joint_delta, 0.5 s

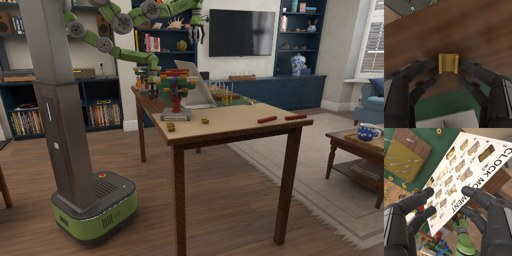R joints 28 37 67 10 118 150 -94, 568 -460 1200, 0 0 -100, -100 -6 0, 43, tips 18 -30 147, 18 29 147, -18 29 147, -18 -29 147. L joints -41 28 19 31 152 94 47, 479 -142 841, 0 0 -100, 82 57 0, 40, tips 18 28 146, 18 -28 146, -18 -28 147, -18 28 147. Torso joints 836. Base. Camera -688 -1321 1158, 77 55 -33, 58 -81 -1

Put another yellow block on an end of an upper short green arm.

R500500499500500500500499t500500500i500500500m500500500r500501500 L500500500500500500500486t500493500i500509500m500509500r500491500 B500500500
